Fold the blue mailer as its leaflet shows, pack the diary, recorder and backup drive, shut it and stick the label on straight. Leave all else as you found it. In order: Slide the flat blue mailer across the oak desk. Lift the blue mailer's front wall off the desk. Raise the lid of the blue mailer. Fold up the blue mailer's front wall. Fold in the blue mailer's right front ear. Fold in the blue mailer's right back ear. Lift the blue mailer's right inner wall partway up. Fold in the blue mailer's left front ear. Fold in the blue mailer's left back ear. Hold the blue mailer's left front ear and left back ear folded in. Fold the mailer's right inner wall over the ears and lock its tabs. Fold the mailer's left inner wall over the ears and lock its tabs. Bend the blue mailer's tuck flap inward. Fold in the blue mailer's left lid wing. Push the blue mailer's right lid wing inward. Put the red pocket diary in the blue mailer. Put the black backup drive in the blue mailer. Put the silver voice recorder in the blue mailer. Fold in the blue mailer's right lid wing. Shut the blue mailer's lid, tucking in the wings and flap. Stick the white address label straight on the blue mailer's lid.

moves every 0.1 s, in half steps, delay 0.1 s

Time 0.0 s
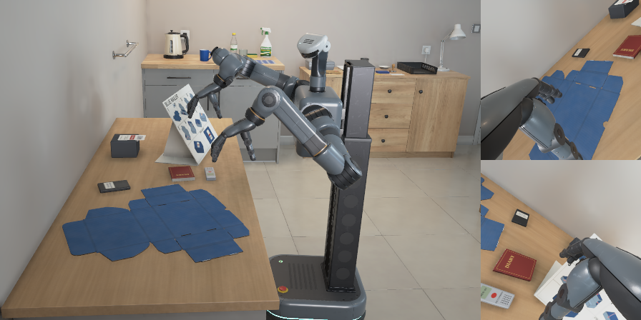C520 R470626725500600500400500505096t517487622i529606624m506607625r482607621e511589812 L501630614501600500600499495096t517513622i529394623m506393625r482393621e590642616

hold
R500496500 L500498500
R500490500e500490500 L500490500e500490500
R500480500e500478500 L500478500e500478500
R502470501e500470500 L502470501e502470501
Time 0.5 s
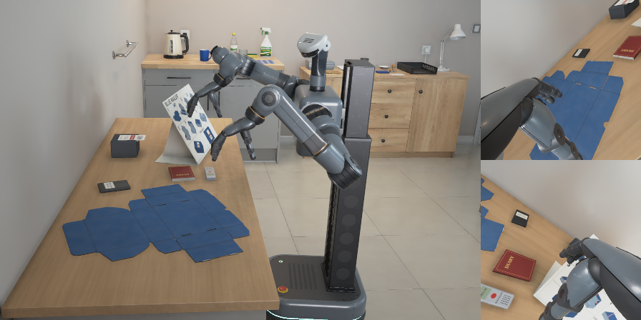C520 R470624725500600500400500505096t517487622i529606624m506607625r482607621e511588811 L501629614501600500600499495096t517513622i529394623m506393625r482393621e590641616

R502460501e500462500 L502462501e500462500
R500454500e500458500 L502454501e498456499
R500448500e501454498 L500448500e495452497
R500454500e501458498 L500452500e497456498
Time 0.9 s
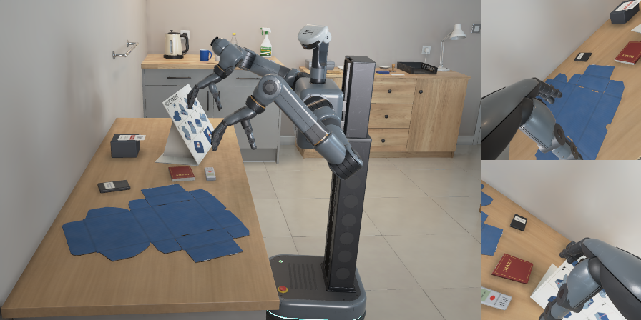C520 R470616725500600500400500505096t517487622i529606624m506607625r482607621e511580811 L501621614501600500600499495096t517513622i529394623m506393625r482393621e590633616

R500460500e500460500 L500458500e498460499
R500462500e500460500 L500460500e500460500
R500462500e500460500 L500462500e500462500
R502464501e499462502 L500464500e500464500
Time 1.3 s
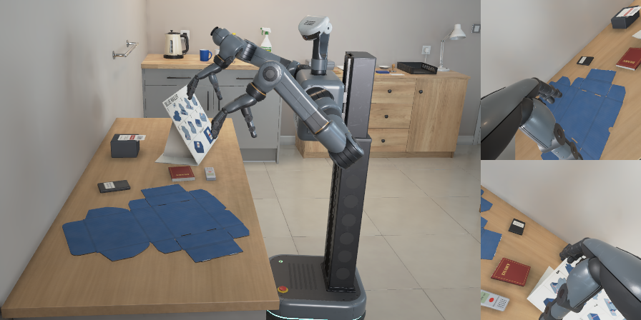C520 R470606725500600500400500505096t517487622i529606624m506607625r482607621e511571811 L501610614501600500600499495096t517513622i529394623m506393625r482393621e589624616

R502460501e499462502 L500460500e500460500
R499456502e500458500 L499456502e500458500
R499458502e500458500 L501458503e500458500
R500460500e500460500 L502460501e500460500
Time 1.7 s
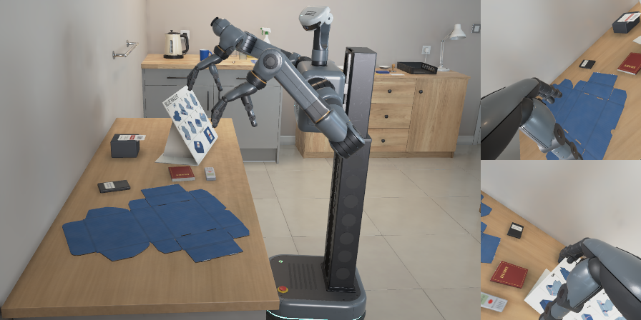C520 R470597725500600500400500505096t517487622i529606624m506607625r482607621e511562811 L501601614501600500600499495096t517513622i529394623m506393625r482393621e589615616

R500460500e500460500 L500460500e500460500
R500458500e500458500 L500458500e500458500
R500458500e500458500 L500458500e500458500
R500458500e500458500 L500458500e500458500
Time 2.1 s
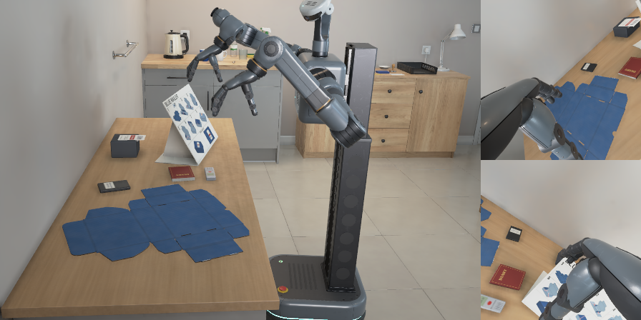C520 R470589725500600500400500505096t517487622i529606624m506607625r482607621e511554811 L501594614501600500600499495096t517513622i529394623m506393625r482393621e589606616

R502460501e500460500 L500460500e500460500
R502462501e500462500 L500462500e502462501
R500462500e500460500 L500460500e502460501
R500458500e500458500 L500458500e500458500
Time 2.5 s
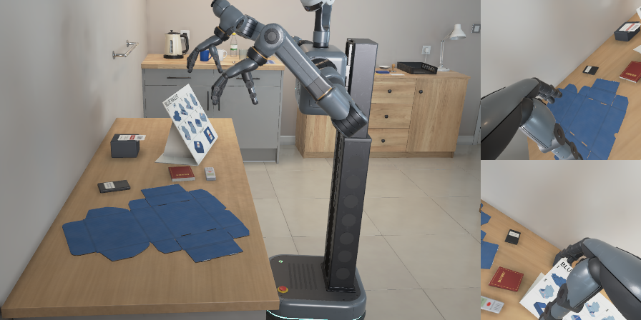C520 R470579725500600500400500505096t517487622i529606624m506607625r482607621e511545811 L501584614501600500600499495096t517513622i529394623m506393625r482393621e589598616

R500458500e500460500 L502458501e500460500
R500460500e500460500 L502460501e500460500
R500466500e499462502 L500466500e503464502
R500474500e499466502 L500476500e505470503
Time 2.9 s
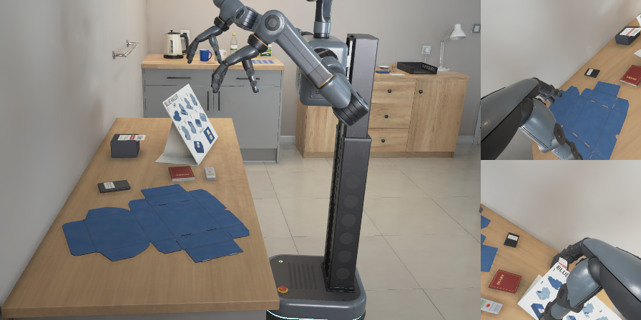C520 R470570725500600500400500505096t517487622i529606624m506607625r482607621e511536811 L501575614501600500600499495096t517513622i529394623m506393625r482393621e589589616

R500484500e499480502 L500484500e503480502
hold
hold
hold
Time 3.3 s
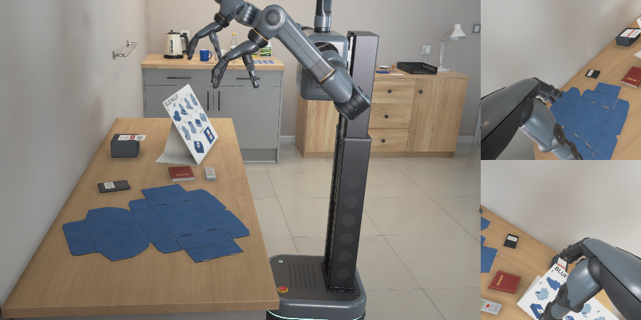C520 R470568725500600500400500505096t517487622i529606624m506607625r482607621e511531811 L501572614501600500600499495096t517513622i529394623m506393625r482393621e590584616

B498500498
B494500494
B488500487
B483500480
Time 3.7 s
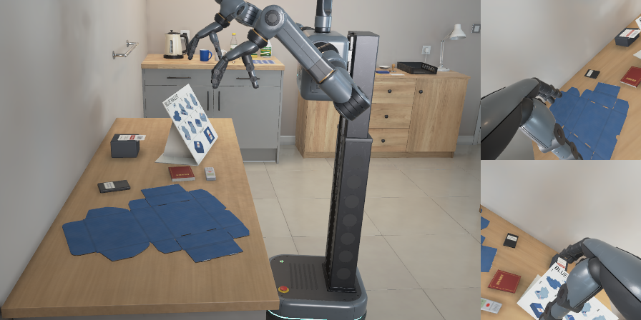C520 R471568726500600500400500506096t517487622i529606624m506607625r482607621e512531812 L501573615501600500600499494096t517513622i529394623m506393625r482393621e590584616

B477501474
R505498503 L502498504 B472501469
B467501465
B461501460
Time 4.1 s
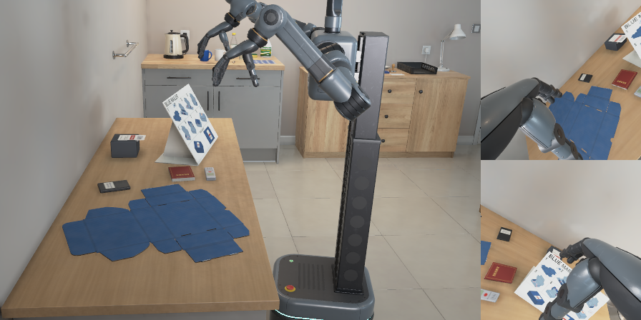C520 R482568736500600500401500514096t517487622i529606624m506607625r482607621e527531817 L501572623501600500599499486096t517513622i529394623m506393625r482393621e590584616

B457502454
B452502449
R503498502 B447503445
B444503442
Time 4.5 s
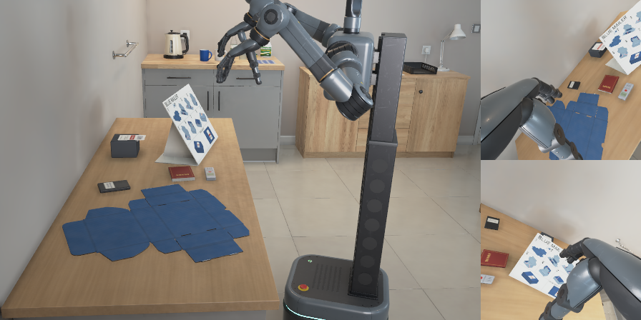C520 R502568750500600500404500528096t517487622i529606624m506607625r482607621e557531824 L505573635501600500596499472096t517513622i529394623m506393625r482393621e592584616

L504498501 B442503438
B438504435
B435504431
L501500498 B432505429
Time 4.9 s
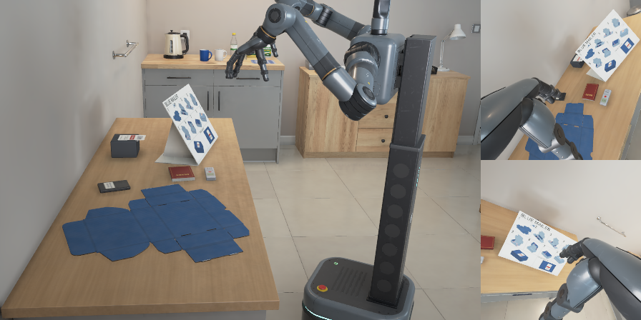C520 R532568765500600500412500547096t517487622i529606623m506607625r482607621e599531826 L513572651501600500589499454096t517513622i529394623m506393625r482393621e594584615

B430505427
B428505425
B427505425
B426506423
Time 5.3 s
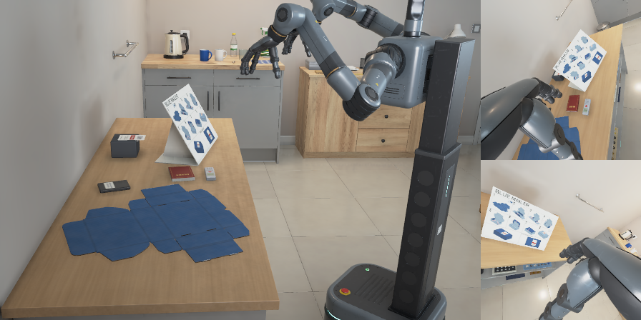C520 R570568774500600500424500565096t517487622i529606624m506607625r482607621e648531819 L526572667501600500576499435096t517513622i529394623m506393625r482393621e597584614

L499500497 B426506422
B426506424
L498500499 B427505425
B428505425
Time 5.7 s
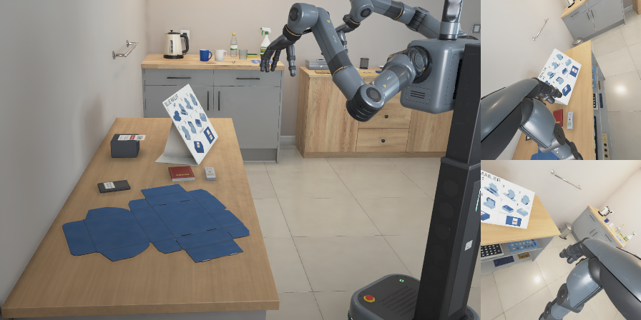C520 R606568774500600500439500580096t517487622i529606623m506607625r482607621e698531799 L540572679501600499561499421096t517513622i529394623m506393625r482393621e599584612

B428506425
B431505427
B433505431
B436505435
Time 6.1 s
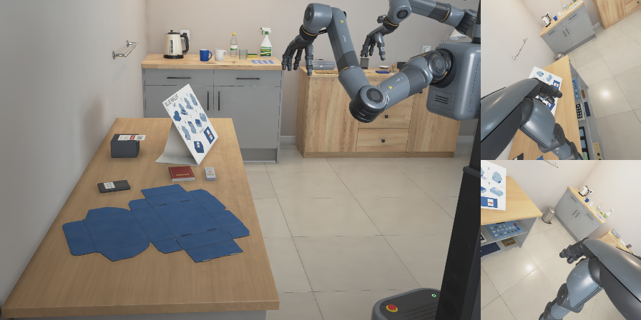C520 R649568764500600500462500592096t517487622i529606623m506607625r482607621e740531769 L561572689501600499539499408096t517513622i529394623m506393625r482393621e601584610

B438505435
B442504441
B446504446
B450503450
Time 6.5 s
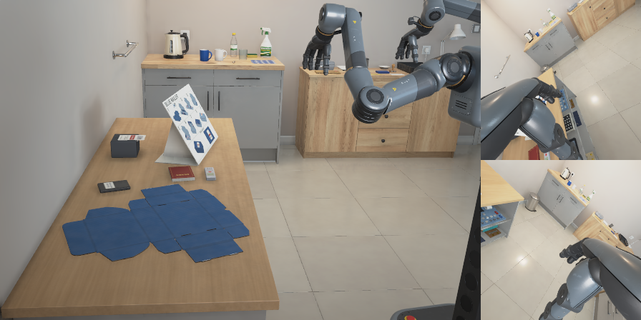C520 R676568752500600500478500598096t517487622i529606624m506607625r482607621e769531736 L577572693501600499522499402096t517513622i529394623m506393625r482393621e602584607

L497502501 B454503454
B459502460
B463502464
B469502470
